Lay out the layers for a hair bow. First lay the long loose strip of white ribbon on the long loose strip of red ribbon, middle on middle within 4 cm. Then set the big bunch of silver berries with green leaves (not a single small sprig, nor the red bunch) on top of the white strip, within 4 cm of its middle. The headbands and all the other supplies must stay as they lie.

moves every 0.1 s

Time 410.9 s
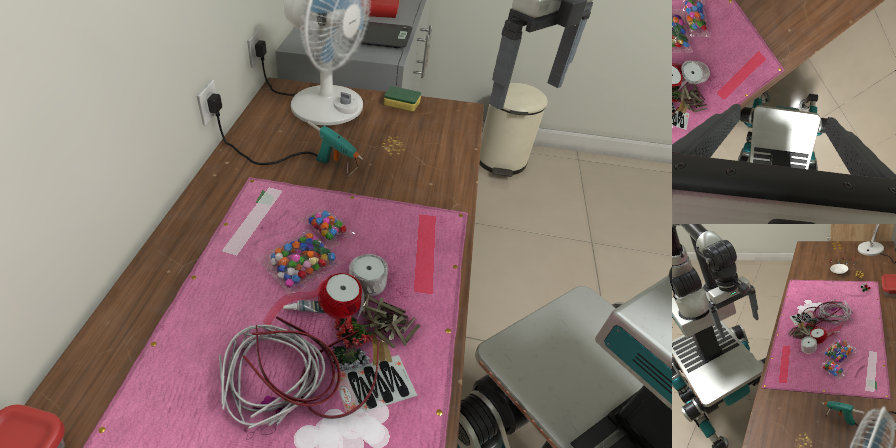C544 R580606440500600500586500551128e632514372

hold
R497502501
R491504502501499501491
R480510505502496502500
R467516508503494504492
R454522511504492505500
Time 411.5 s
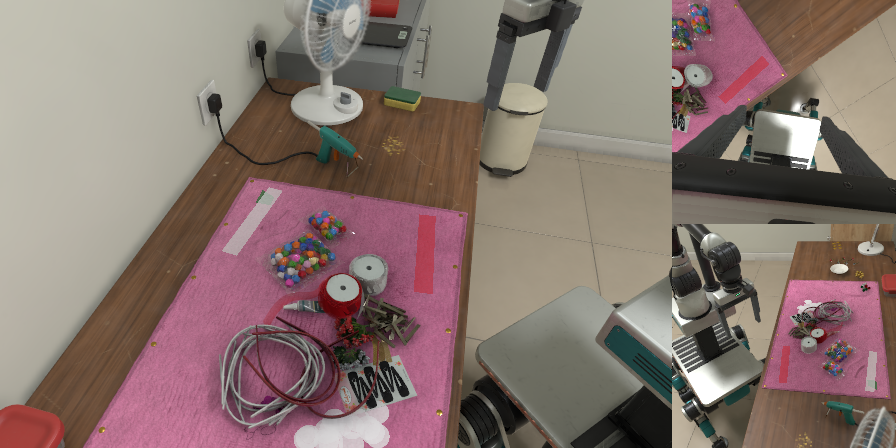C544 R577608441499600501585500553111e630514375

R445526513505491506491
R440529513506490507500
R438530514506490508492
R438530514506490508500
R438529515506489508491
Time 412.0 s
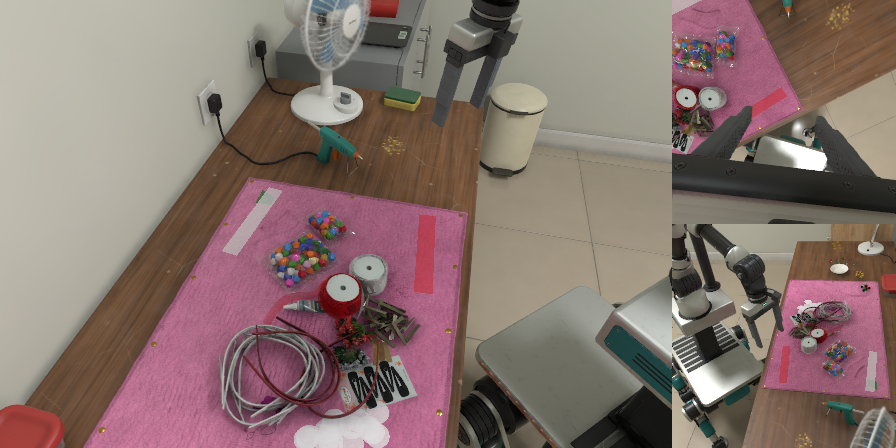C544 R551620447489599508576504565094e619519385

R438529515507489508500
R438529515507489508492
R437530514507490508500
R437530514506490508491
R437530514506490508500
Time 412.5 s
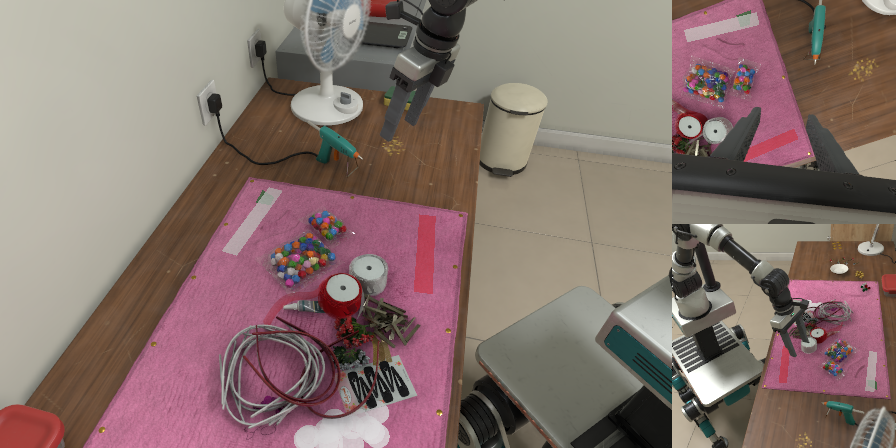C544 R529632453479597513566505575069e606527396

R437529514506489508492
R438529514507489508500
R437529514507489508491
R438529514507490508500
R437529514506490508491
